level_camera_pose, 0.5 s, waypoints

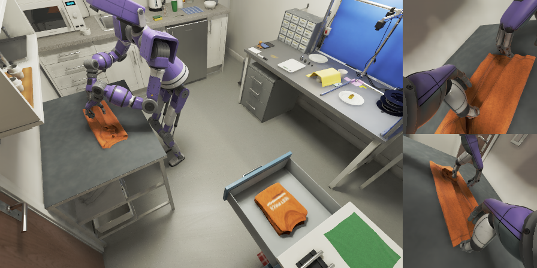R -727 905 1151, 5 100 4, -19 5 -98, 54, tips 15 13 124, 21 81 125, 4 81 125, -13 82 122. L -659 893 969, 10 99 3, 99 -11 13, 54, tips 15 -13 124, 21 -81 125, 4 -81 125, -12 -82 122. Base. Camera 973, 0 75 66, 100 0 0
R318726538505600504481505402054t500500500i500500500m500500500r500500500 L335723492510599503599489513054t500500500i500500500m500500500r500500500 B500500500

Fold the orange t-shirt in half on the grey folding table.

R319727539505600498528496404054 L315725505507600499590494458054t500501500
